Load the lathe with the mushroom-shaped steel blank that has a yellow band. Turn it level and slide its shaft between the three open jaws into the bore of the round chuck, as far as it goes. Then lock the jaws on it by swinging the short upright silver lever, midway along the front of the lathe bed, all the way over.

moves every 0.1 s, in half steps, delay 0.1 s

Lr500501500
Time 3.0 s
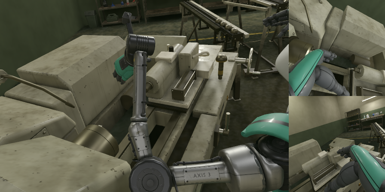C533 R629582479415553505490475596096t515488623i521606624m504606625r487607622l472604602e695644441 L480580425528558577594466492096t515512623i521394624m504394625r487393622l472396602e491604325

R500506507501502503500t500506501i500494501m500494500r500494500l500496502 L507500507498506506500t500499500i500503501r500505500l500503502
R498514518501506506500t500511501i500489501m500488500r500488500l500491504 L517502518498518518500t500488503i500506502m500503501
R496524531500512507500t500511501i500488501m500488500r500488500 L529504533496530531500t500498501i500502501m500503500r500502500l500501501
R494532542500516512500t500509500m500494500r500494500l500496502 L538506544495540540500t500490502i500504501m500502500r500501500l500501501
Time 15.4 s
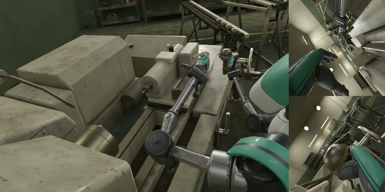C533 R606651577444488582583501556000t520545621i521547604m506534593r482645598l462625584e617686445 L546618493463511592408487464094t515508624i521399626m504399625r488398622l472399604e497634374

R503486495
R502488494
hold
hold
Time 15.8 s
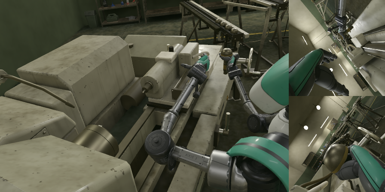C533 R606651577444490582583501556000t520545621i521547604m506534593r482645598l462625584e618686445 L546618493463511592408487464094t515508624i521399626m504399625r488398622l472399604e497634374

Rr501493507l503495506
Rt504532480i499488491r503486513l506492510
R499488497496500495500i499489490r503486513l506493508
Rt503532479r502484511l503491508
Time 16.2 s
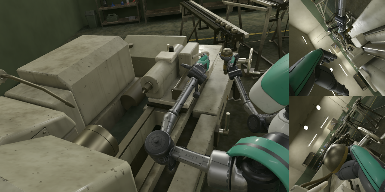C533 R606651577444490582583501556000t520545621i521547604m506534593r484638604l465620590e618686445 L546618493463511592408487464094t515508624i521399626m504399625r488398622l472399604e497635374

Rt503532479r499483510l498486510
Ri499489491r496483509l495485510
Rm499499500r495482507l495484508
Rm499498501r498482506l497484507
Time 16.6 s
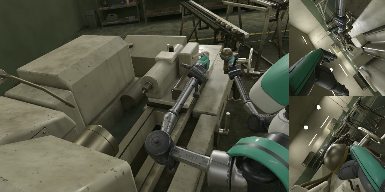C533 R606651577444491582583500556000t520548620i521549603m506535593r484617618l465605601e619686445 L546618493463511592408487464094t515508624i521399626m504399625r488398622l472399604e497635374

Rm499497501r500482505l498483505
Rm500497500r502482503l501484504
Rt504530480m501498499r502482502l504485503
Rt504530479i499488492m502499497r503482500l506486501
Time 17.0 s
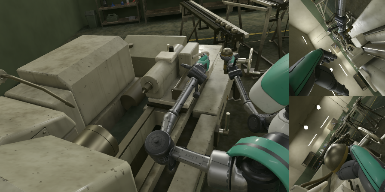C533 R606651577444491582583500556000t520548620i521550602m505533595r482594625l462584609e619686445 L546618493463511592408487464094t515508624i521399626m504399625r488398622l472399604e497635374

Rm502500496r503482499l506486500
hold
R499490494m499501500r502483496l506486498
Rt503531478m498501501r502483495l505486497
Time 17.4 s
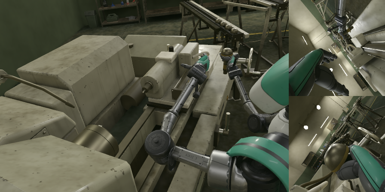C533 R606651577444491582583500556000t521548620i521550602m507534593r485572625l468569610e619686445 L546618493463511592408487464094t515508624i521399626m504399625r488398622l472399604e497635374

Rr502483494l505486496
R499488494m498500501r502484493l505487495
Rm499499501r502485492l506488494
Rm501498500r502487492l506488494
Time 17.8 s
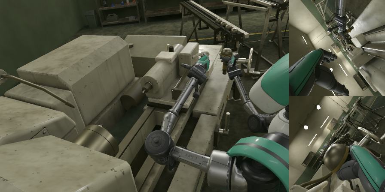C533 R606651577444491582583500556000t520548620i521551602m504535594r488552618l473554606e619686445 L546618493463511592408487464094t515508624i521399626m504399625r488398622l472399604e497635374

R494490487497498498500
R486488467497492498500m502500499r501495494l505489492
R473488442496486495500r500497495l505490492e545534472 L500496493
R463484421496482495500t503532477r500498495e577544466
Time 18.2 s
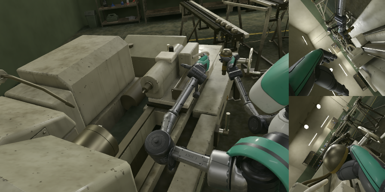C533 R605651574442491581581501558000t520548620i521551602m505533594r490539610l477545601e620688443 L546618493463511592408487464094t515508624i521399626m504399625r488398622l472399604e497635374

R457484412498478496500r500498495e601540470
R451488411498476496500r500499496e610530478
R447492413496474495500e597520482
R446492415496474495500e571514479
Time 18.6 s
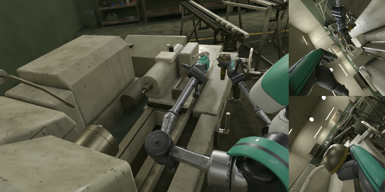C533 R595650557431491572572500569000t520548620i521550601m506534594r490536603l479540597e637696436 L546618493463511592408487464094t515508624i521399626m504399625r488398622l472399604e497634374

R446490415496476495500e551510476
R447490416496476495500e543508478
R449496421496478495500e537508479
R455506430498480496500e533508479
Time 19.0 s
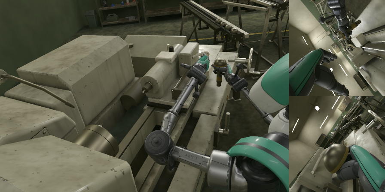C533 R583651539419493558558500581000t520548620i521551602m506534594r490536602l479540597e646699430 L545618493463511592408487464094t515508624i521399626m504399625r488398622l472399604e497634374

R467514445498484496500e526508479
R479520463498488496500e520506480
R490520479499494494500e516504487
R497520491l502496497e514502490
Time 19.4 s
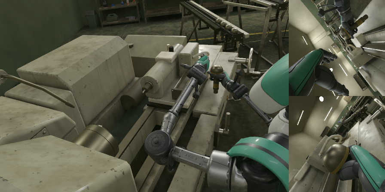C533 R575656527413493548548501588000t520548619i521551602m506534594r490536602l479539596e650701423 L545618493463511592408487464094t515508624i521399626m504399625r488398622l472399604e497634374

R501516496e513500494
R502512497l503496496e517498499
R502508497e518498505
R502504497e521498509
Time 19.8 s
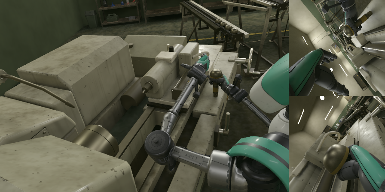C533 R574661526412493548548500588000t520549618i521550601m506534594r490536602l479538595e651701420 L546618493463511592408487464094t515508624i521399626m504399625r488398622l472399604e497634374

R501504498e518498509
Rm500500499e515500507
Ri499489493e509500504
Re508500503
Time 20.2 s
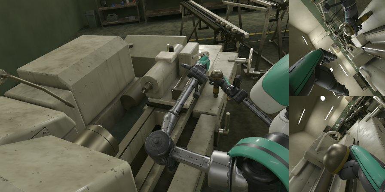C533 R574662526412494548548499588000t521552617i521550600m506534595r490536602l481537594e653701421 L546618492463511592408487464094t515508624i521399626m504399625r488398622l472399604e497634374

Rt502528479i499490492e508500503
Rt502528479e506502502
Ri499491493e506502499
Re504502498
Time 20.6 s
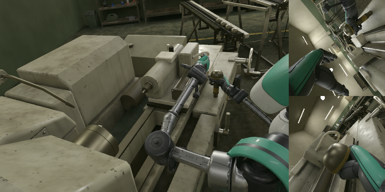C533 R574662526412495548548499588000t521554615i521550598m505535595r490536603l481537594e653701422 L545618492463511592408487464094t515508624i521399626m504399625r488398622l472399604e497634374

R500494500498500496500t491492503i500506507m500507510r499513510l496511508 L500498500
Rt488476505i500510508m500510512l498511508
R501492498498500499500t487471506i500510508r500513509l498512507
Rt482468505i499511507m499511511r500515508l499513506
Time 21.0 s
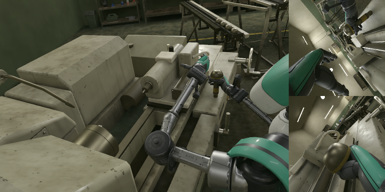C533 R574662526412496548548499588000t522551616i521552600m506536598r489546610l479545600e654701423 L545618492463511592408487464094t515508624i521399626m504399625r488398622l472399604e497635374

Rt479466501i498513506m498512510r500515507l500514505
R501502498502500504500t486474500i499513506m499513510r500516506l499514504
R500504500t495478500i500511505m500514509r499517504l499513503
Rt503485500i501506504m500515508r499517503l498509502
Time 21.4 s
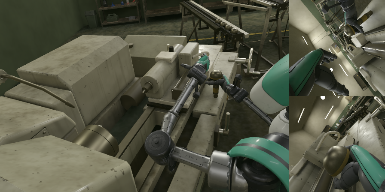C533 R574661526412494548548499588036t498510621i520569610m504552614r489564619l478561606e653701422 L546618492463511592408487464094t515508624i521399626m504399625r488398622l472399604e497634374

Rt505498501i501500503m500516506r499516501l499507502
Rt505506501i501499503m500516505r499514500l499506501
Ri500498503m500517504l499506501
Ri500500503m500517503l499506501
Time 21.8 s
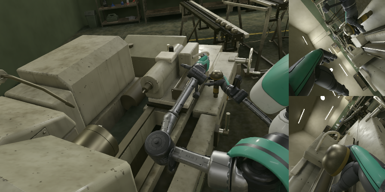C533 R574662526412494548548499588056t501501622i521573614m504572622r488584622l477572609e653701421 L545618492463511592408487464094t515508624i521399626m504399625r488398622l472399604e497635374

Rt501502500i500502503l499505501
Rt502502500i500503503l499505500
Rt502503500i500504503l499505500
R499502502t502503500i500504503l499505500
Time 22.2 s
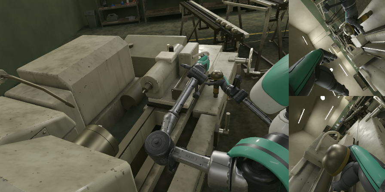C533 R574662526412494548548499588061t503506622i521575618m504588625r487589622l475579610e653701421 L545618492463511592408487464094t515508624i521399626m504399625r488398622l472399604e497635374

R501504503501500503500i500505502l499504500
Rt501501500i500504502l499505499
Ri500503502l499505499 L501500498
Ri500502502l499505499
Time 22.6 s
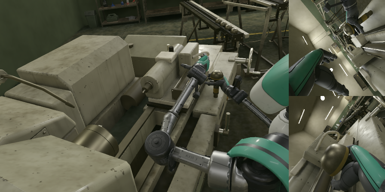C533 R574663526412493548548499588060t505509622i521581622m504588625r487589622l474585610e652701421 L545618492463511592408487464094t515508624i521399626m504399625r488398622l472399604e497635374

R500500500i500502502
R508500495t509495502i500506502m500501500r500501500l499502499
R526500486t509493503i500507502m500502500r500503500l499503499
R551500473
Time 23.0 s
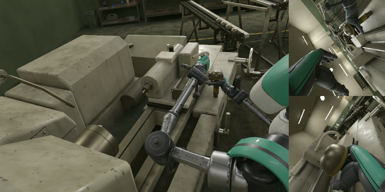C533 R576663525412493548548500588066t510507623i521587625m504589625r487589622l473590609e653701420 L545618492463511592408487464094t515508624i521399626m504399625r488398622l472399604e497635374

R573498461t503498501l500501500
R587494461t501500500l501500500e589482458 L508500503
R593486477 L526506512
R593476501 L548512522
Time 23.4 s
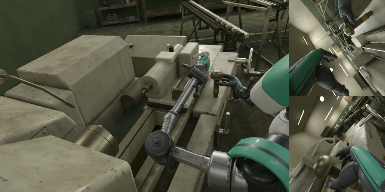C533 R592662518412493548548500588072t515503625i521590626m504590625r487592622l473593608e666700412 L547618493463511592408487464094t515508624i521399626m504399625r488398622l472399604e497635375

R586468530l499500500 L567518532
R577460550 L579522537
R573456560e572442551 L584526540
R570454557e568438546 L585526538
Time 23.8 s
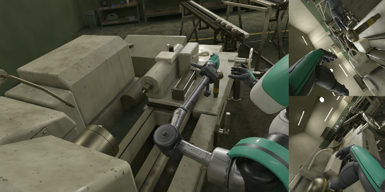C533 R610655525412493548548500588072t515503625i521590626m504590625r487592622l472591608e684691415 L561623500463511592408487464094t515508624i521399626m504399625r488398622l472399604e505637384

R564458551e554444538 L584526536
R555464543500500500500e541452529 L580534535
R543472533 L572546532e551504535
R526480522 L564560527e536488526
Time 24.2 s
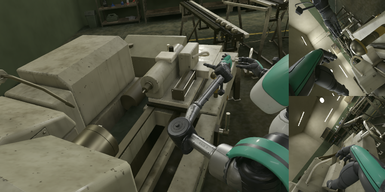C533 R623647536412493547547500588072t515503625i521590626m504590625r487592622l472591609e696678424 L579630508462511592408487464094t515508624i521399626m504399625r488398622l472399604e518640395

R512492510 L547576519e523488515
L530584512e513496509
L513580506e506512502
L502572501498500499500e503534495
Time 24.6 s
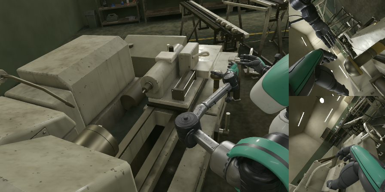C533 R626646538412493547548500588072t515503625i521590626m504590625r487592622l472591609e699675426 L588646512462510592408487464094t515508624i521399626m504399625r488398622l472399604e524639399

L499554497e502534494
L499538497e501524496
L500518500
hold
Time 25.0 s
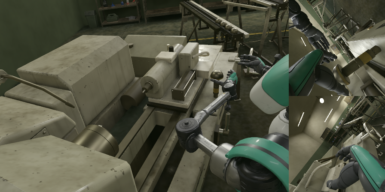C533 R625646538412493548548500588072t515503625i521590626m504590625r487592622l472591609e699675426 L588657512462511592408487464094t515508624i521399626m504399625r488398622l472399604e525645399

hold
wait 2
L496510507
L491520518
L486530529
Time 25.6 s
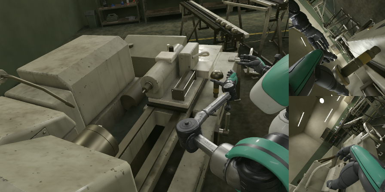C533 R625646538412493548548500588072t515503625i521590626m504590625r487592622l472591609e699675426 L588657512463511592408487464094t515508624i521399626m504399625r488398622l472399604e525646399

L483530537
L483524541
L484514540
L486506532
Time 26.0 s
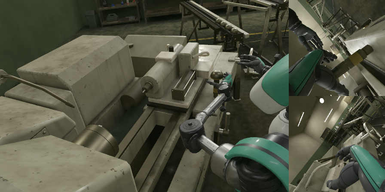C533 R625646538412493548548500588072t515503625i521590626m504590625r487592622l472591609e699675426 L584663520462511592408487464094t515508624i521399626m504399625r488398622l472399604e529648400

L489500524
L494498517
L495498511
L498500506
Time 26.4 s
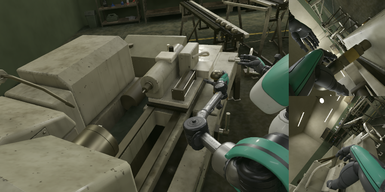C533 R625646538412493548548500588072t515503625i521590626m504590625r487592622l472591609e699675426 L582664526462511592408487464094t515508624i521399626m504399625r488398622l472399604e533647402

hold
hold
hold
Lt502488500i501497499m500514500r500508500l500506503
Lt503478501i501511502m500517500
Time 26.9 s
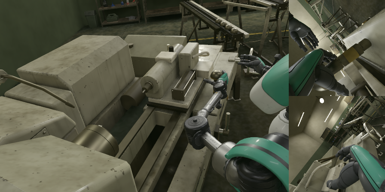C533 R625646538412493548548500588072t515503625i521590626m504590625r487592622l472591609e699675426 L582664527463511592408487464094t515508624i521399626m504399625r488398622l472399604e533647402

Lt504462501i502519504m498511503
Lt504460496i503519503m500517497
Lt504464494i501519501m500517497
Lt504470490i499519499m501517496
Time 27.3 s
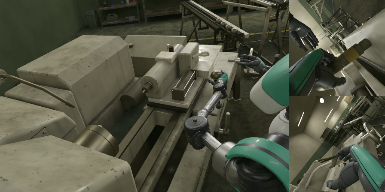C533 R625646538412493548548500588072t515503625i521590626m504590625r487592622l472591609e699675426 L582664526463511592408487464041t519472626i523416629m503416627r488406622l472405607e533647402

Lt503479491i498519498m501516494
Lt503473486i499514498m501516493l501501500
Lt502470483i498518495m501515492
L506500499t501470482i498518495m500514491l502504501
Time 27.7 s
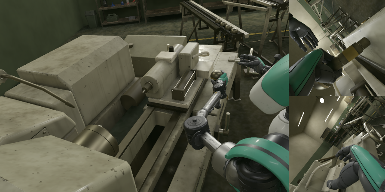C533 R625646538412493548548500588072t515503625i521590626m504590625r487592622l472591609e699675426 L581664527462511592408486464000t522451620i522435628m505439619r488406622l472404606e533646402

Lt501471482i498517495m500513490l502506502
Lt501471481m501512489l501506503
L504496498t500471481m501511489l500506503
L506480499
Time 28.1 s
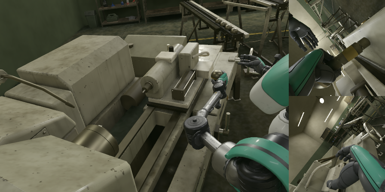C533 R625646538412493548548500588072t515503625i521590626m504590625r487592622l472591609e699675426 L581664527462511592408486464000t520449619i521439627m505456607r488406622l473406607e533646402

L508460498t496488494m500509488l501501500
L508444498t497483490l502503501
L505440496t498479487m500506492l501498499
L501456496t499474484l500496498
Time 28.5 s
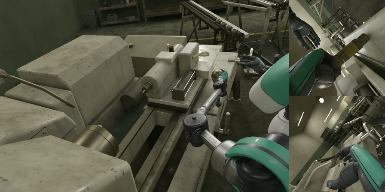C533 R625646539412493548548500588072t515503625i521590626m504590625r487592622l472591609e699675426 L582660527463511592408486464000t520449619i521440627m505463600r488406622l473407608e532643403

L502472494t500471481l500494497
Ll499494497
R502498497
Rt500497500i500504500m500504500r500503500l500505498 L500488493495500497500
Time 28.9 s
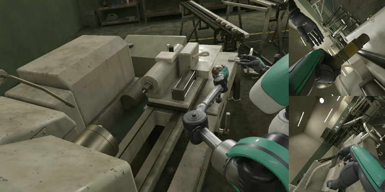C533 R625646538412493548548500588072t515503625i521590626m504590625r487592622l472591609e699675426 L582654527462510592408486464000t520447618i521439627m505463600r488406622l473404606e532640403

Rt500491500i500509500m500510500r500509500l500508497 L495470482490500501500
Rt500486499i500513499m500514500r500513500l500510495 L488448471487498506500t497491496l500504502
Rt500488498i500511498m500512500r500509500l500508496 L478426457481494511500t498487494l500505502
Rr500507500l499506497 L470418447476492515500t499483491l499505502e470402480
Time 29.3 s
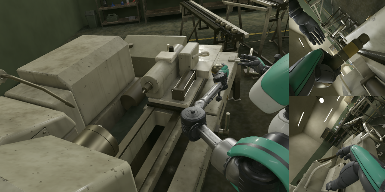C533 R625646538412493548548500588090t515494625i521600626m504599626r487600622l472598606e699675426 L580650525462512592408483464000t520447618i521439627m505463600r488406622l472404606e529633402

R501496496 L454416442472492520500t500477487l500504501e470408473
R499496494503500499500 L441430440470492521500t501472483l500501500e469408463
R496498488507496497500 L424446444471492519500t502470479l501499500e470420462
R492500476513490494500 L414462449471492519500e468444460
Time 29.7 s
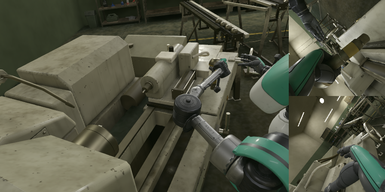C533 R625646538412493548548499588096t515488623i521606624m504606625r487607622l472604603e699675426 L571636513454520587415463463000t520447619i521439627m505463599r488406622l472409608e522614397

R490502465521484490500 L406476453472492520500e467460462
R487504458526482486500 L404486454474490519500t497492496l501497499e469474463
R483502456529480485500 L402488456475490517500t497489494e471478464
R483502456528480487500 L402488456475490517500t498485492l502497498e472484465
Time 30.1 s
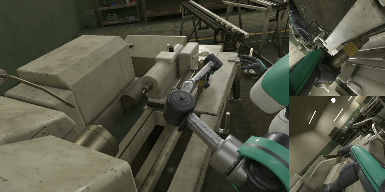C533 R623647532408494538538484591096t515488623i521606624m504606625r487607622l472604603e701674422 L552632503446527580424444467000t520447618i521438627m505463599r488406622l472405607e515606388

R483500456528478487500 L404486457474492519500t499479488e479482470
R485502454528478487500 L404490457474492519500t501475484l501499499e480484468
R485502454528480487500 L404490457475490517500t501472481l500499500e482486472
R485504457529480485500 L402492456475490517500e482490472
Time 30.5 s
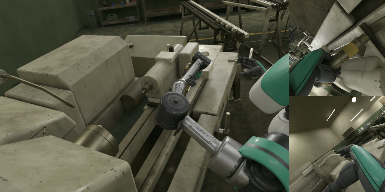C533 R619648522402498522521462590096t515488623i521606624m504606625r487607622l472604603e704671420 L531632495438530572435429473000t520447618i521439627m505464599r488406622l473404607e509602381

R483500456530478486500 L404488457476492518500e486488474
R483502456528478487500 L405492455474492519500t497494497l500502501e488492478
R485502457528480487500 L407490456475492517500t497491496l499504502e490492479
R485500457528480487500 L407488456475490517500t498488494l499506503e493490478
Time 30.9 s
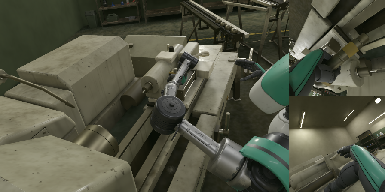C533 R614649513400505507503442582096t515488623i521606624m504606625r487607622l472604603e706668420 L510632486429531563448416483000t520446618i521437627m505463599r488406622l472403606e505601376

R485500454528480487500 L407492456475490517500t499482490l500507503e493494481
R485500454528478487500 L409492457475492520500t500477486e494496487
R483500456528478487500 L408496454475492520500t501473482l502503501e493498486
R483500456528480487500 L411502454474490519500e495500490
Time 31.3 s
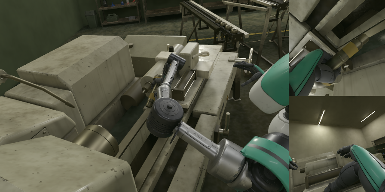C533 R611650503401515494485427567096t515488623i521606624m504606625r487607622l472604603e707666421 L489632477421529554462408494000t520447619i521438627m505464599r488406622l471408608e503600372

R485500454528480487500 L413510453474490519500e494504491
R485500454529480485500 L416518453474492519500e492508490
R483500456529478485500 L420528450474492519500e491510492
R483500456528478487500 L424534448474492519500e491510492
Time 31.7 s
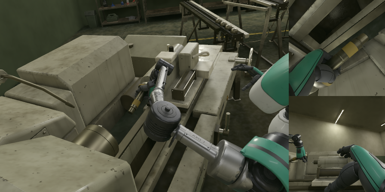C533 R607651494405528485468418547096t515488623i521606624m504606625r487607622l472604603e708663424 L469636468414524545477403509000t520446618i521437627m506464599r488406622l471408608e501601369

R486498455528480487500 L428536449474492519500e491512492
R485500454528480487500 L434534447477492516500e489514491
R485500454528478487500 L452522450483494511500e489506483
R485502454528478487500 L469508456490496505500e488504478
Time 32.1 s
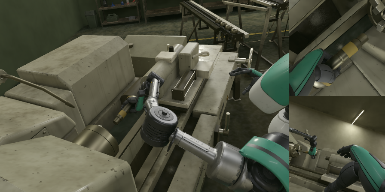C533 R602652484412541478454415524096t515488623i521606624m504606625r487607622l472604603e708659428 L452645457408517536491403524000t520446618i521437627m506464599r488406622l471408608e498604367

R486500452529480488500 L485494469e493496478
R486500452528480487500 L494492477
R485500454528480487500 L502488487
R483504456528480487500
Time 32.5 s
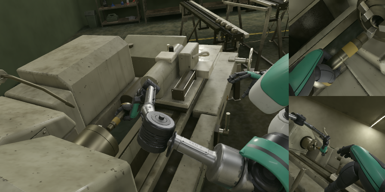C533 R598653474420555475443418498096t515488623i521606624m504606625r487607622l472604603e709655432 L447647450407515534495404528000t520446618i521437627m505464599r488406622l471408608e496604362

R483508456528480487500
R483510456528480487500
R483514456528480487500 L507490497499500494500
R482518457528480487500
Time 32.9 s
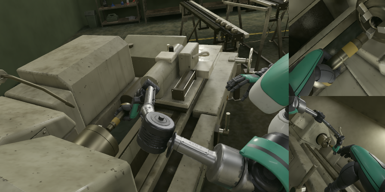C533 R594655465431568476437427473096t515488623i521606624m504606625r487607622l472604603e708650437 L446647450407515534494404528000t520446618i521437627m505464599r488406622l471408608e496604362

R482522457528480487500
R481522459528480487500 L504490498
R483520460526480489500
R487518465524484489500
